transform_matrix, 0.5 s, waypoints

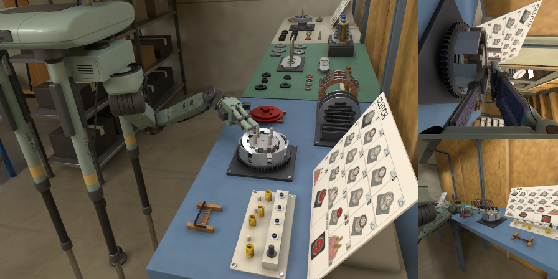R 637 47 92, 70 -70 -14, 10 -10 99, 8. Base. Camera 834 -919 605, -29 82 -49, 95 29 -8
matrix: 0.706 0.097 0.702 0.637 0.709 -0.099 -0.699 0.047 0.002 0.990 -0.138 0.092; gripper: 0.008
base: 0.000 0.000 0.000

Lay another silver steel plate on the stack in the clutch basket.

matrix: 0.705 0.098 0.702 0.626 0.709 -0.104 -0.698 0.058 0.005 0.990 -0.143 0.096
